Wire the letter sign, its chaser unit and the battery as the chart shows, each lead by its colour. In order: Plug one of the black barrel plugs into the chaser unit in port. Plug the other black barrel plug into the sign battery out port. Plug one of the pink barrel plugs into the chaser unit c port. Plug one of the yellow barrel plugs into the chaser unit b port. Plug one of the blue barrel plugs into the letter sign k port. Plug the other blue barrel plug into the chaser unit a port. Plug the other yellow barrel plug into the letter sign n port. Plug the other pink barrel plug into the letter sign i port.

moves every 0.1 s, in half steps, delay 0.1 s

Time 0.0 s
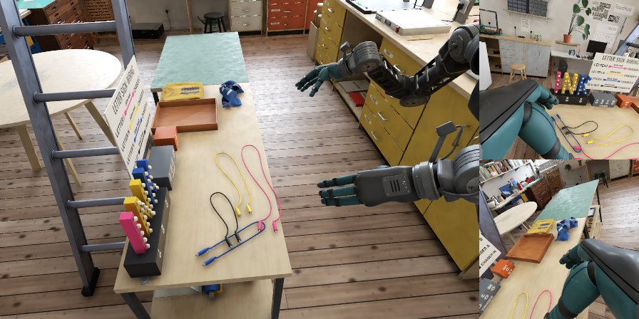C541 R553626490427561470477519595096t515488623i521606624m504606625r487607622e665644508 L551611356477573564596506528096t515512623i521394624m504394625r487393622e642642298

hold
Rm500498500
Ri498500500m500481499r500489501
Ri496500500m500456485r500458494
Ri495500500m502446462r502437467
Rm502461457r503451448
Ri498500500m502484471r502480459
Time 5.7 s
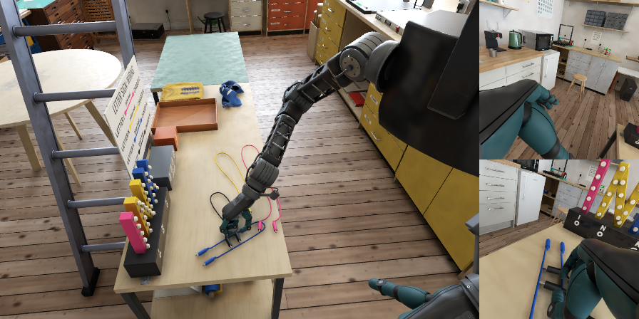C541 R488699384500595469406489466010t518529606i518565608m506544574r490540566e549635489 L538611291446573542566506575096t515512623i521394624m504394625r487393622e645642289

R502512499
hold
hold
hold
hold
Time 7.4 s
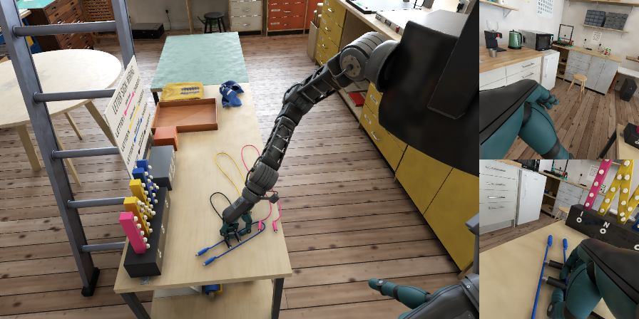C541 R488702384500595469406489466010t518529606i518565608m506544574r490540566e549636488 L538611291446573542566506574096t515512623i521394624m504394625r487393622e645642289

Rt499499501
hold
Rt499504501i500495500
hold
R500504500t500504500i501495500
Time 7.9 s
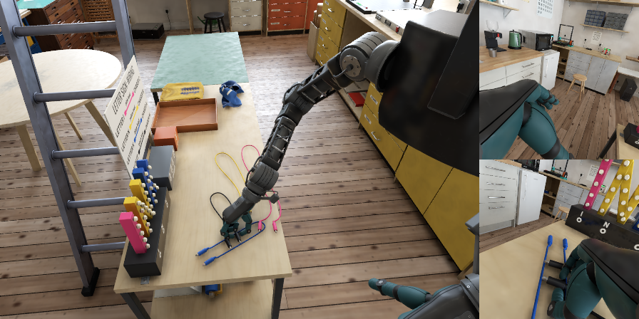C541 R488702384500595469406489466005t518532606i518561608m506543574r490540566e549636488 L538611291446573542566506574096t515512623i521394624m504394625r487393622e645642289

Ri501495500
Rt500502500i501495500
Ri500500499
Rt500500499i500498498
Rt500504497i501494496m500500497r500500497
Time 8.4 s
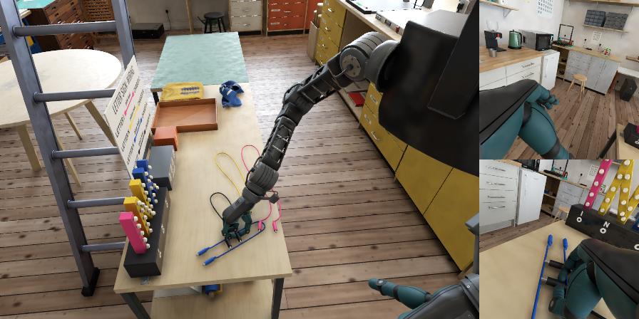C541 R488702384500595469406489466002t518534606i519558608m506543574r490540566e549636488 L538611291446573542566506574096t515512623i521394624m504394625r487393622e645642289

Rt501508496i502490495
Rm500500497r500500497
Ri501492497m500500497r500500497
Rt500505499i500495499m500500497
R502502499t500503499i500496499m500500497r500500497
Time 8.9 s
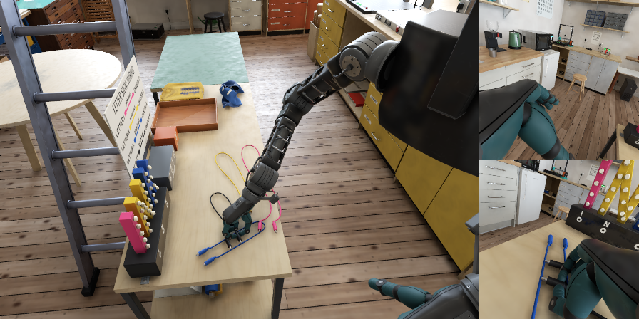C541 R488702384500595469406489466000t518535605i519556607m506544569r490540562e549636487 L538611291446573542566506574096t515512623i521394624m504394625r487393622e645642289

Rt500504498m500500497r500501497
Rt500505498i501494497m500500497
Rt500506497i501493496m500500497r500501497
Rt500507497i501492496m500500497
Rt501508496i502491495m500501498r500501498
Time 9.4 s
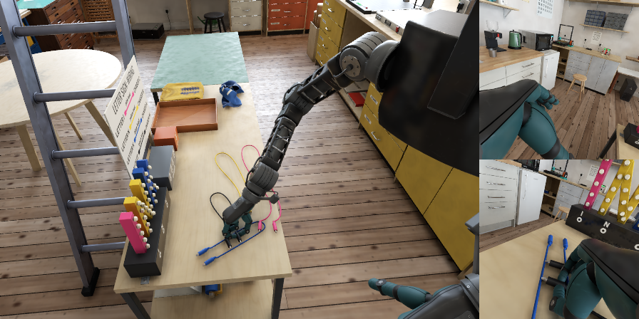C541 R488702384500595469406489466000t518535605i519556608m506544564r490542557e549636487 L538611291446573542566506574096t515512623i521394624m504394625r487393622e645642289

R500500500t501509496i502490495
R501492502502506499500m500501499r500501499
R500480504501516497500t500508496i501492495
R495466512501526495500t500505498i501496498
R489456525503536494500t500504498
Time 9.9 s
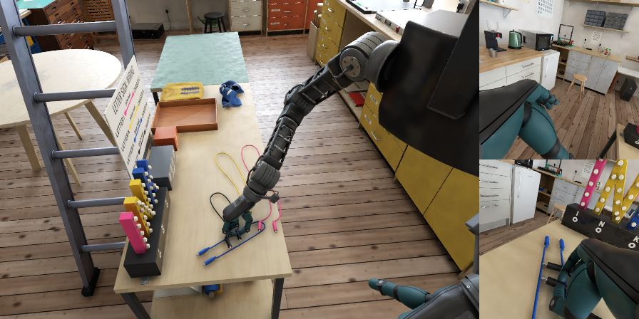C541 R488698385499595469403491476001t518535606i519556608m506545562r490543555e551637487 L538611291446573542566506574096t515512623i521394624m504394625r487393622e645642289

R481450548502546492500
R475452572501552490500
R466460593502554487500t500505497i500494497e516490520
R458468607500554488500t501507496i501493496e514484524
R454478612498552489500t501508496e515484526
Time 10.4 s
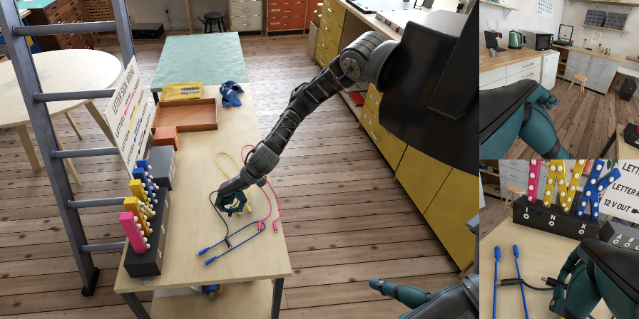C541 R481688402495596471401500517001t518535606i519556608m506545562r490543555e555637490 L538611291446573542566506574096t515512623i521394624m504394625r487393622e645642289

R455486614499548491500t501509496i502492495e517486522
R454492617499546491500t501510495i502491494e517488518
R452496616498546492500e515490514
R451500614496544493500i500491495e511496507
R451504614496544493500t500506497i498494497e506500503
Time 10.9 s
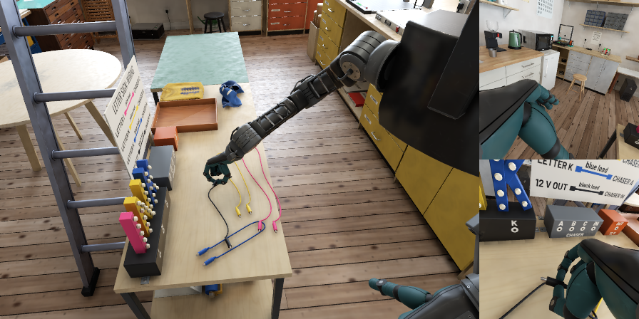C541 R467685435490595472420509559000t518535606i521556608m506545562r490543555e560633496 L538611291446573542566506574096t515512623i521394624m504394625r487393622e645642289

R450508612496544493500t501505498i499495498e499502498
R449510611496546493500e491506492
R446512610494550494500e482508485
R444516606492552493500t500507497i501493497e472510479
R444520595491554496500t500506497i501494497e463512473
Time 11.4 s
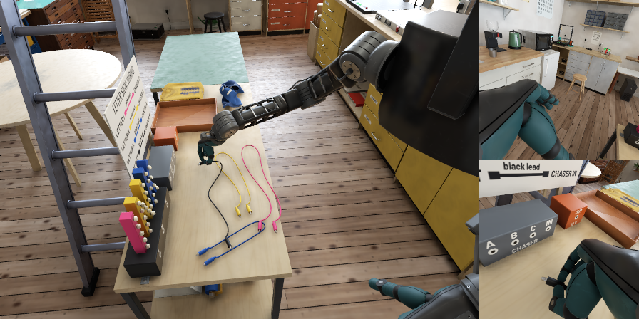C541 R453688464484594471453519586001t518535606i519556608m506545562r490543555e557635493 L538611291446573542566506575096t515512623i521394624m504394625r487393622e645642289

R447522579491554496500t500507497i501493497e455512466
R454522557492550498500t501508496i502492496e454510464
R464518534493542500500t501509495i502491495
R477514516496530500500t501510495
R487510505497520499500
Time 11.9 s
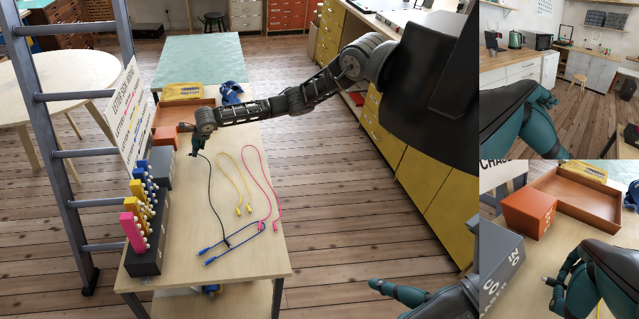C541 R443692478475592472489527596000t518535606i519555608m506545562r490543555e548637486 L538611291446573542566506575096t515512623i521394624m504394625r487393622e645642289

R494506501500510500500t500506497i500495497
hold
hold
R499498498t501505497
hold
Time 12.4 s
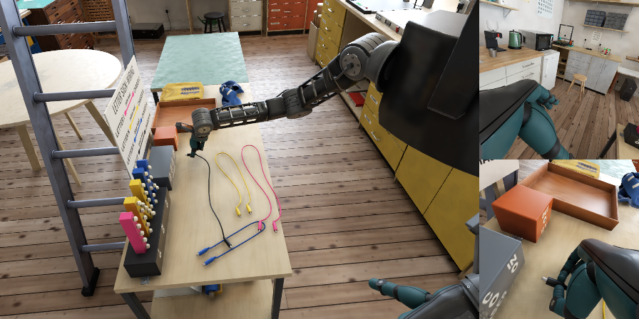C541 R441693478473592473496527596001t518535606i519556608m506545562r490543555e546638483 L538611291446573542566506574096t515512623i521394624m504394625r487393622e645642289

hold
hold
hold
hold
R484500500
R469500499500502500500
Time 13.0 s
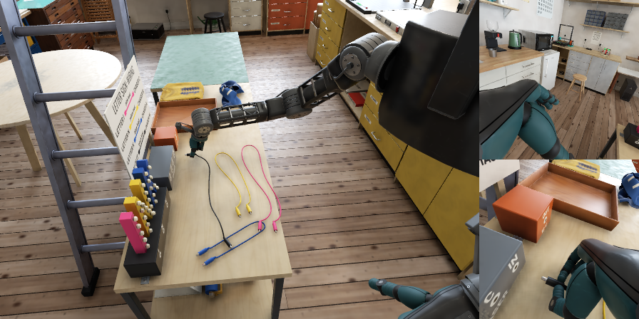C541 R441693478473592473496527596001t518535606i519556608m506545562r490543555e545638483 L538611291446573542566506574096t515512623i521394624m504394625r487393622e645642289

R460498498
R464498498
R471500498
R478500499
R481500499
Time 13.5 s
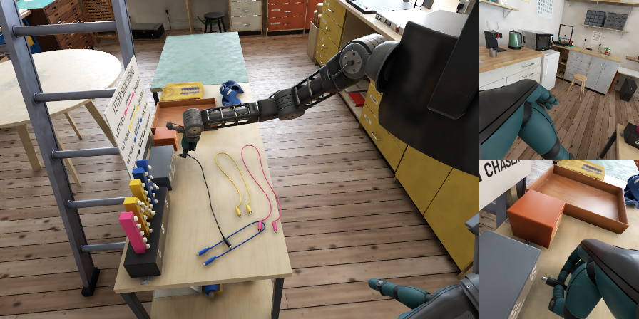C541 R433693477473592473496527596001t518535606i519556608m506545562r490543555e538636479 L538611291446573542566506575096t515512623i521394624m504394625r487393622e645642289

R484498500
R486498499
R487496498t500506497
Rt500507497i501494497
Rt501508496i501492496
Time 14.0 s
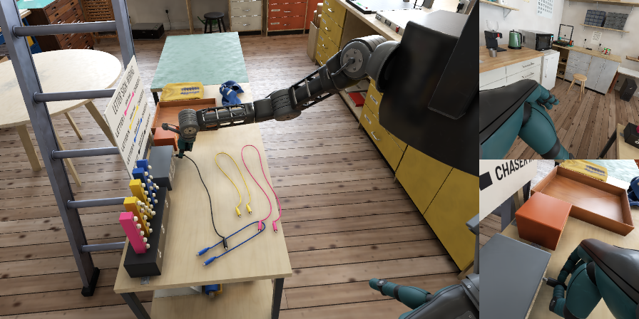C541 R429693477473592473497527596001t518535606i519556608m506545562r490543555e534635476 L538611291446573542566506574096t515512623i521394624m504394625r487393622e645642289

R493498500t502509495i502491495
Rt503510495i502490495
Rt503511495i502489494
hold
Rt503514493i503487492r500500501
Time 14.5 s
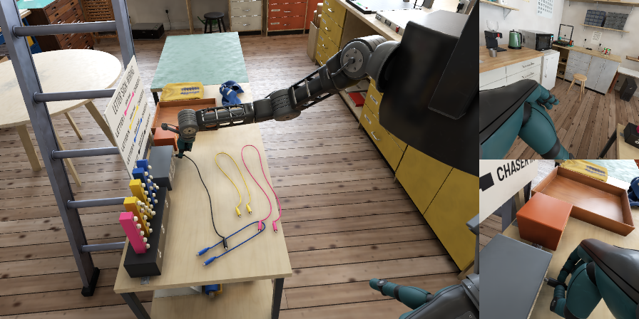C541 R429693477473592473497527596000t517535606i518556609m506545562r490543555e534635476 L538611291446573542566506574096t515512623i521394624m504394625r487393622e645642289

R490494499t504520488i504482487m500500501
R485492497t504521487i504481486
R477492497t504522487i505480486
R473490497
R470490496
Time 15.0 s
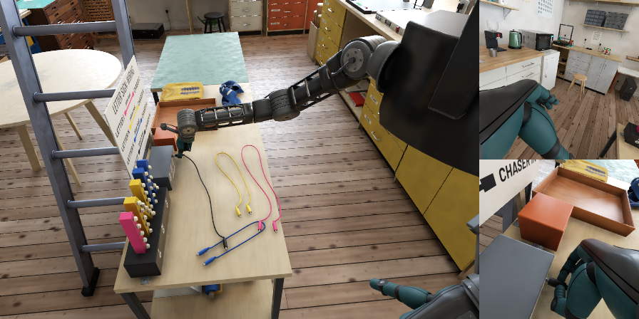C541 R428693477473593473497527596000t516536606i519556609m506545563r490543556e532634475 L538611291447573542566506574096t515512623i521394624m504394625r487393622e645642289

R470490496
hold
Rt506520487i505479484m500500499r500500499
hold
hold
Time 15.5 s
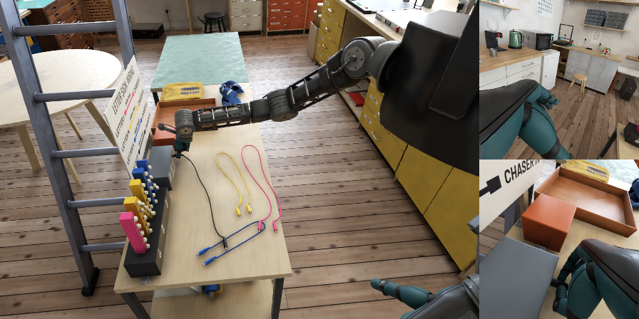C541 R426693477474593473497527596000t514536606i518556609m506545562r490543555e530634474 L539611291447573542566506574096t515512623i521394624m504394625r487393622e645642289

R490496499t503511494i502488493
R500498500t501500500i500499500m500500501r500500501
R506502499500502504500t500498500i498502500
R514506496500504507500t500496501i495504499
R526512497499506510500t500495502i498504499
R529512497500508512500t500497500e537514520
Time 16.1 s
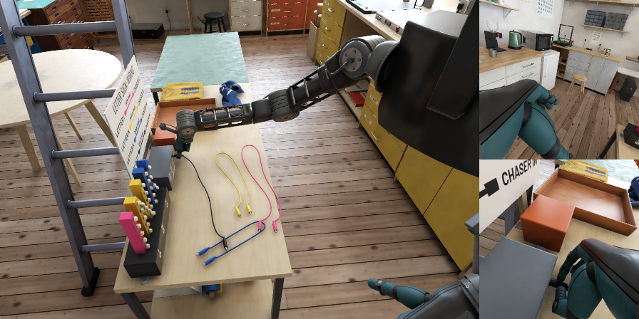C541 R428693476469591474498527596004t514533606i519560609m506545563r490543556e536637476 L538611291446573542566506575096t515512623i521394624m504394625r487393622e645642289

R518508499t500500499i499503499m500499502r500499502e524508514
Rt502501499i500501499m500499505r500499505
Rt502501500m500500506r500498506
Rt503501500m500500506r500498506
Rt502500500m500500505r500499504
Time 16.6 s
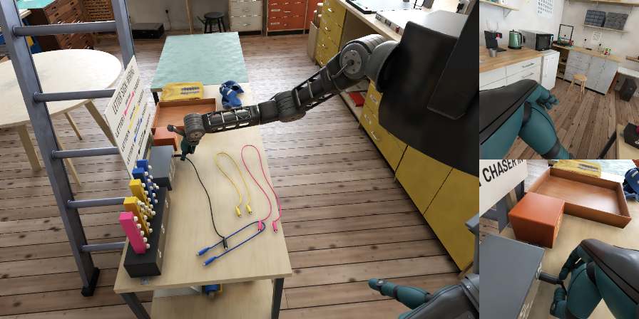C541 R431695476464590475499527596006t516532606i518562608m506544569r490541562e539638478 L538611291446573542566506574096t515512623i521394624m504394625r487393622e645642289

Rt501500500m500500502r500500503
R506490499500492500500t500496500i499503500m500500502
R520474498503478501500m500500502
R537462483506462499500
R551456457508448498500
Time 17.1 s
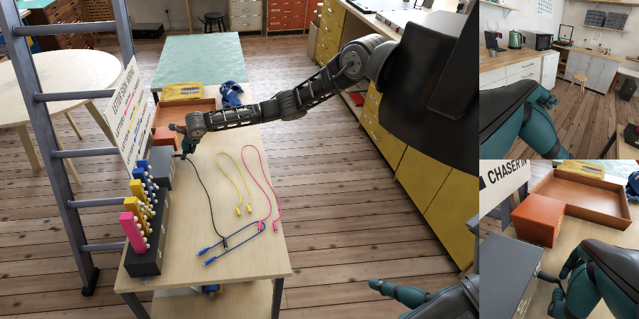C541 R434691476467590473489525596010t518529606i517565608m506544574r490541566e544637483 L538611291446573542566506574096t515512623i521394624m504394625r487393622e645642289

R561460425509440499500e552486551
R563468401508440502500e546486540
R561480386508444502500e531492526
R557490379507448500500e517496513
R553496377505452501500e507500505
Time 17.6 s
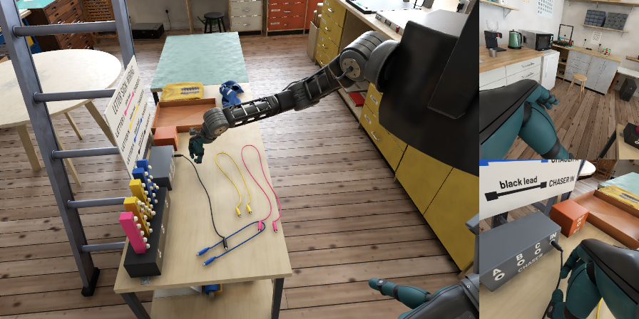C541 R448683456480593468447518583011t518528606i517565608m506544574r490541566e553634492 L538611291446573542566506574096t515512623i521394624m504394625r487393622e645642289

R551500376504454502500e498502497
R549506377505454504500e492504491
R546508376505454504500e486508483
R545512374505454504500e480512477
R544516373503452505500e479514471
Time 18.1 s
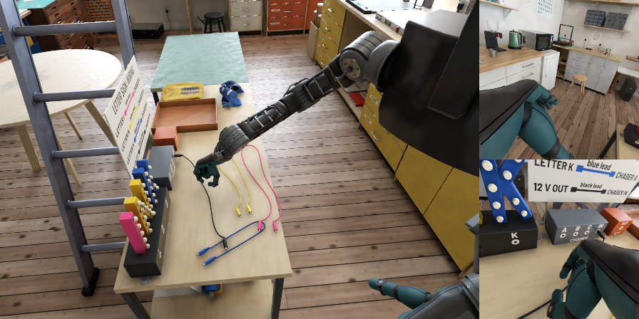C541 R463684423492594468417511554011t518528606i517565608m506544574r490541566e552635490 L538611291446573542566506575096t515512623i521394624m504394625r487393622e645642289

R543522375502448508500e477514469
R543526375502442508500
R538530390502440508500
R527532415501442509500
R516530447500450507500
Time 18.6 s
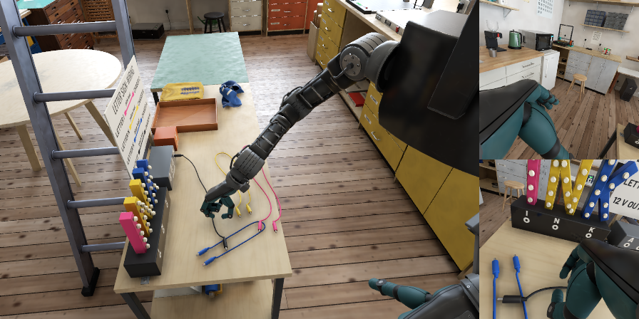C541 R474690391501595470400504509011t518528606i517565608m506544574r490541566e546639482 L538611291446573542566506575096t515512623i521394624m504394625r487393622e645642289

R507522475499462505500
R500512493499478503500
R500506500
R500502500498498501500
hold
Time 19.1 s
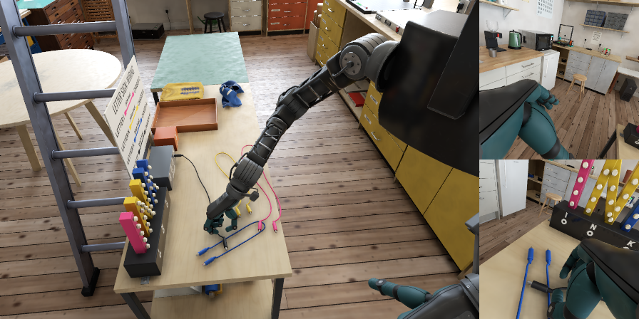C541 R477695384505596472402500480011t518528606i517565608m506544574r490541566e543637482 L538611291446573542566506574096t515512623i521394624m504394625r487393622e645642289

R498500501500500500500
R500506493499500503500
R505518481499498510500
R510526473496498514500
R510528473496498514500
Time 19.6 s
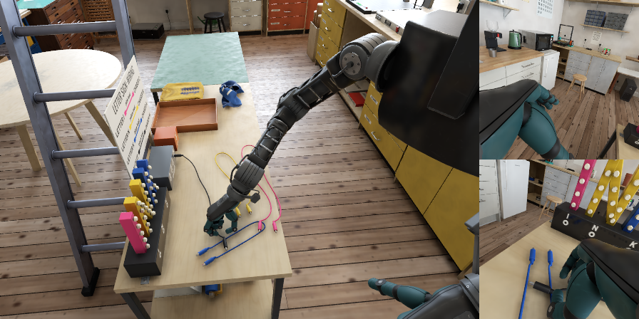C541 R477697381501596471402495479011t518528606i517565608m506544574r490541566e545640479 L538611291446573542566506574096t515512623i521394624m504394625r487393622e645642289

R505522481499498510500
R502516492
R499508498499500503500
hold
hold
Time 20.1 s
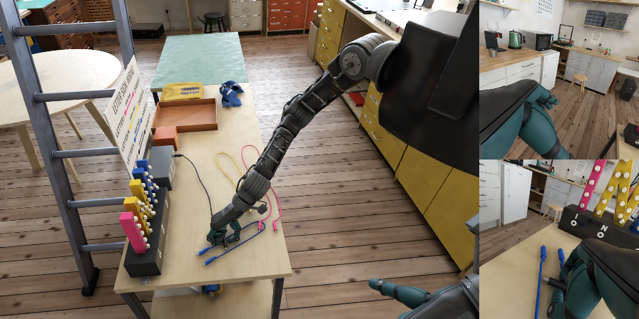C541 R478702378496595469403489478011t518528606i517565608m506544574r490541566e548643477 L538611291446573542566506574096t515512623i521394624m504394625r487393622e645642289

hold
R500502500t500505500i501494499
hold
Ri501495500
R500502500i501495500
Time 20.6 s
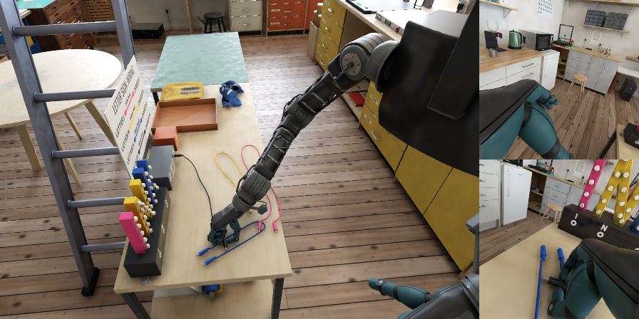C541 R478702378496595469403489478006t518532606i518561608m506544574r490541566e548643477 L538611291446573542566506574096t515512623i521394624m504394625r487393622e645642289

Ri500495500
Rt499502501i500495500
Rt500501499i500497498
Rt500506497i501493496m500500497r500500498
Rt501511495i502489494r500500497
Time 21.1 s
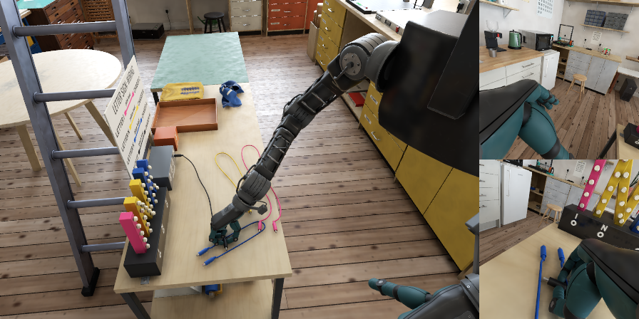C541 R478702378496595469403489478002t518534606i518557608m506544574r490541566e548643477 L538611291446573542566506574096t515512623i521394624m504394625r487393622e645642289

Rt501511495i502489494m500500497r500500497
Rm500500497r500500497
R500502500t501511495m500500497r500500497
Rt501508497i502492496m500500497r500500497
Rt500506498i501493497m500500497r500501497
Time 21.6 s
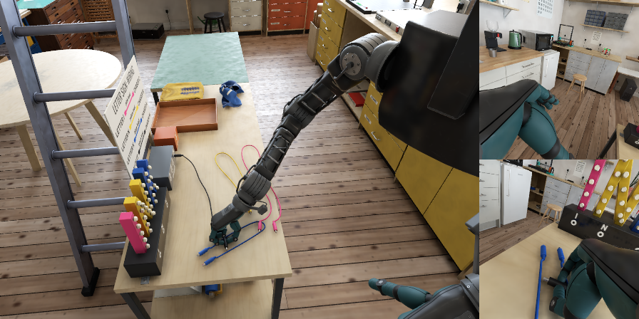C541 R478702378496595469403489478000t518535606i519555608m507544569r490541561e548643477 L538611291446573542566506574096t515512623i521394624m504394625r487393622e645642289

Rt500508497i501492496m500500497r500501497
Rt500509496i501491495m500500497
Rt501510495i502490494m500500497r500501498
Rt501511495i502489494m500501498
R498500501500502500500r500501499
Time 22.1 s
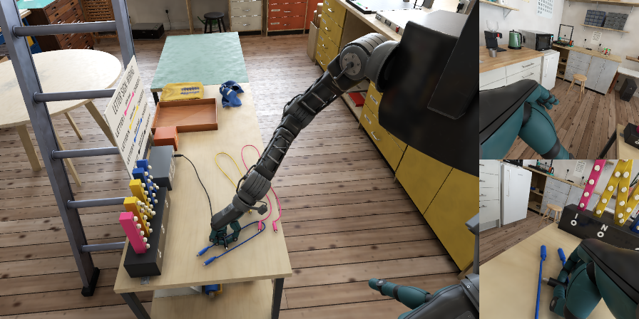C541 R478702378496595469403489478000t518535606i519555608m507544564r490542557e548643477 L538611291446573542566506574096t515512623i521394624m504394625r487393622e645642289

R499492503501508497500m500501499e497500499
R500478507501516497500t501511494i500489493
R494460522501526495500t502508496i499492495
R492450542501536490500t502505497i499495497
R484450576500546488500
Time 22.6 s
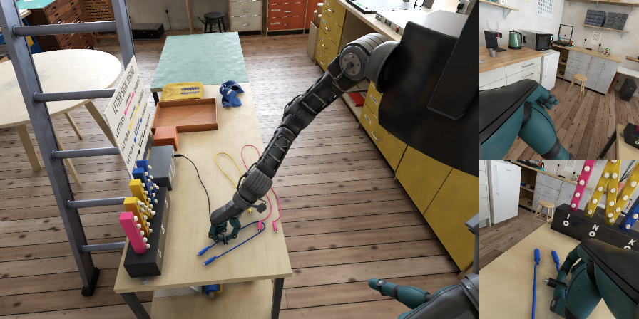C541 R477698380495595470401491489001t517535606i519555608m507545562r490543556e549644477 L538611291446573542566506574096t515512623i521394624m504394625r487393622e645642289

R478454605500550488500t501507497i501494497
R474464623501546490500t501508496i501493496e521476548
R472474627499542491500t501509496i501492495e518470552
R470482628499540491500t501510495i501491494e522470550
R470486628498538492500t501511495i502490494e525472543
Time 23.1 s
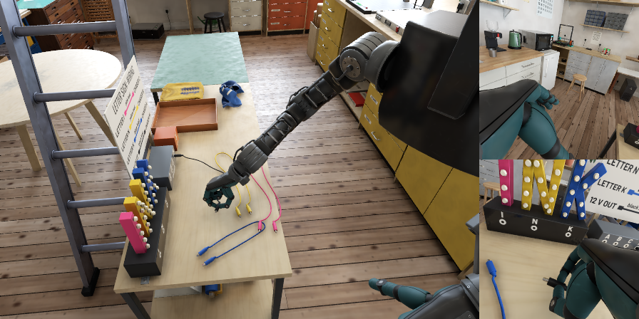C541 R471686410492596472406501533001t518535606i519555608m507545562r490543556e556638489 L538611291446573542567506574096t515512623i521394624m504394625r487393622e645642289

R471492630498534492500t501507496i502493496
R471496630499534494500t500506497i501494497
R470498628499534494500t501505498i501495497
R469500626497534495500e519484521
R467504627497532495500e513484518
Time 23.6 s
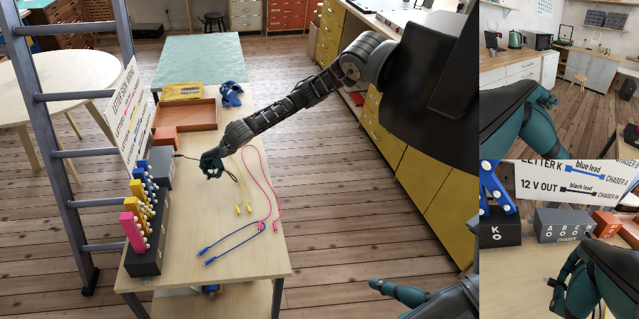C541 R464684440490596473419508558001t518534606i519555608m507545562r490543556e562634496 L538611291446573542566506574096t515512623i521394624m504394625r487393622e645642289

R466504628497532495500e507490512
R465506627494534494500e500496504
R465510627494536494500e492496502
R462512626495538496500t500506497i501494497e483496498
R459514625494540497500t500507496i501493496e471498494
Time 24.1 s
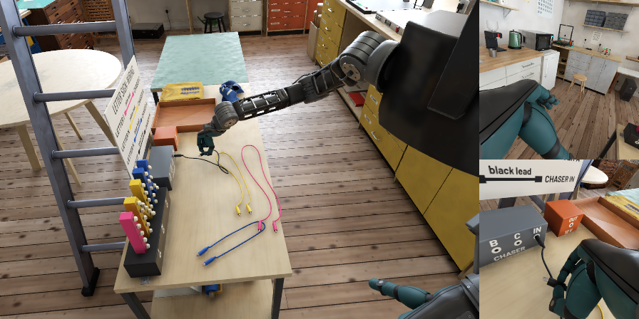C541 R453686477486595471443516581001t518534606i519555608m507545562r490543556e562631498 L538611291446573542566506574096t515512623i521394624m504394625r487393622e645642289

R457518622491544496500t501508496i502492496e458498487
R455522614491548496500t501509496i502491495e445498481
R456520588494548497500t501510495i502490494
R464518558495544499500t501511494i501489493
R473514529495534499500
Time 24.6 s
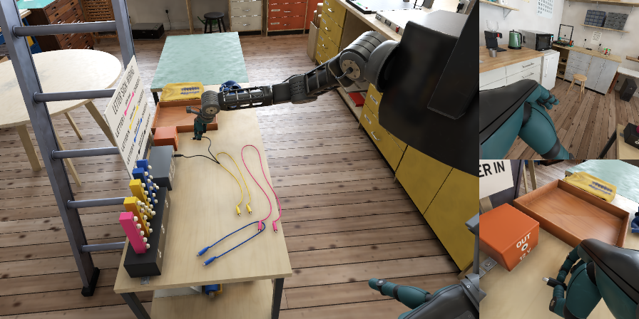C541 R442691505477593471480525595001t518535606i521555608m507545562r490543556e548631493 L538611291446573542566506575096t515512623i521394624m504394625r487393622e645642289

R484512512497522499500
R492506502500512500500t502510495i499491494
Rt502507497i498494496
Rt501505498i497495497
hold
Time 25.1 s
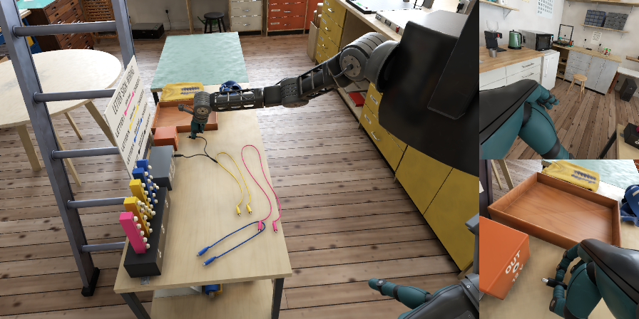C541 R439693508473592472495527596001t518534606i521555608m507545562r490543556e544631491 L538611291446573542566506574096t515512623i521394624m504394625r487393622e645642289

hold
Rt501506497
R490500499
R474500499498498501500
R462498499498496501500
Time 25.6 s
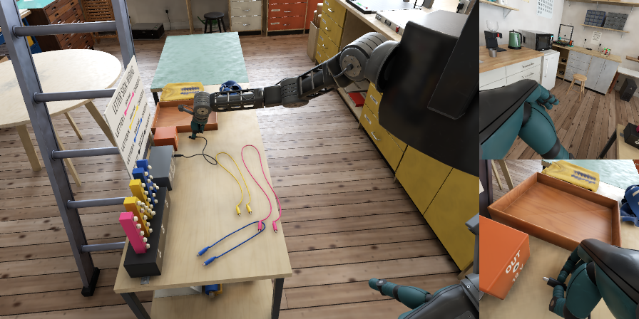C541 R438693508473592473494527596001t518534606i519555608m507545562r490543556e543631490 L538611291446573542566506574096t515512623i521394624m504394625r487393622e645642289

R460498498500496500500
R464498498501496502500
R473500497
R480500498
R483498498
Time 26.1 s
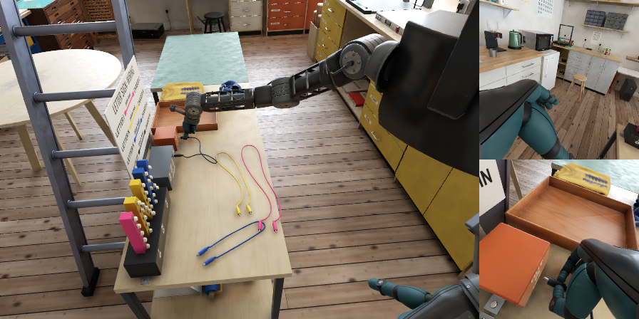C541 R429693507473592471491527596001t518534606i519555608m507545562r490543556e533628485 L538611291446573542566506575096t515512623i521394624m504394625r487393622e645642289

R486498499
R486498499
R487498498
R490496499t501507497i501493496
Rt502508496
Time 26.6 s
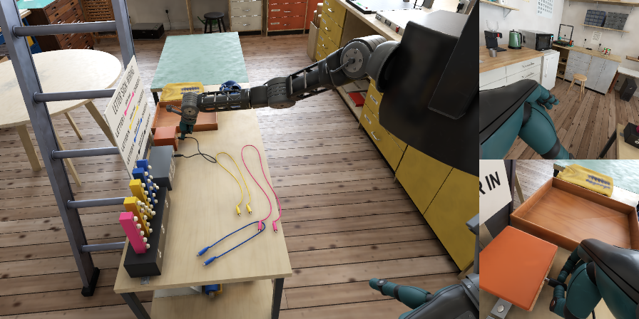C541 R426693507474592471492527596001t517535606i519555608m507545562r490543556e530627483 L538611291446573542566506574096t515512623i521394624m504394625r487393622e645642289

Rt502509496i502491495
Rt502510495i502490494
R491496496t503516491i503485490m500500501
R485494495t504521487i504481486
R480492493
R474490494t504521487i504480485
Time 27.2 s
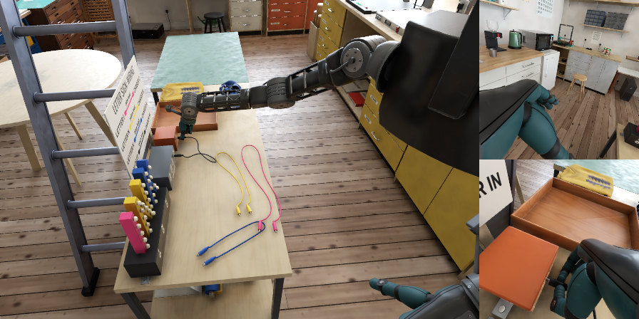C541 R426693507474592471492527596000t517536606i519556608m507545563r490543556e529626482 L538611291447573542566506574096t515512623i521394624m504394625r487393622e645642289

R471488494m500500499
R468488493
R474490494
hold
hold
